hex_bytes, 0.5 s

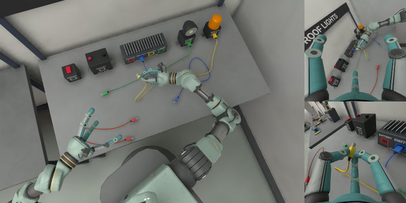R -32 1007 398, -93 32 16, 35 73 58, 6, tips 0 -23 146, 5 1 146, -5 1 146. L -178 767 110, 59 20 78, 80 1 -60, 142, tips 0 82 147, 71 -41 147, -71 -41 147. Base. Camera 1129, 2 97 25, 100 -2 0

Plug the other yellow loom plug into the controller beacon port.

938BC76C182899EC23D5F800800800800800800800800800800800800800800800000800800800800800800800800800800800800
